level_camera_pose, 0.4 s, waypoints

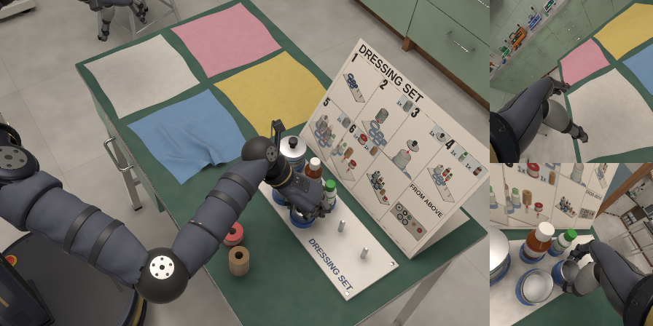R 133 1029 603, 0 100 0, 97 0 -24, 45, tips 15 17 124, 24 77 125, 7 77 126, -10 43 56, -22 42 51. L -326 917 1093, 0 100 0, -79 0 -61, 96, tips 15 12 123, 21 -106 124, 4 -106 125, -13 -107 122, -28 -104 102. Base. Camera 1895, 0 82 58, 100 0 0
R533757401500600500597500476045t500500500i500500500m500500500r500500500l500500500 L419729523500600500421500439096t500500500i500500500m500500500r500500500l500500500 B500500500

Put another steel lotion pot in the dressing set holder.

R533757401500600500597500476062t500489500i500510500m500510500r500498504l501498503 L419730523500600500421500439096
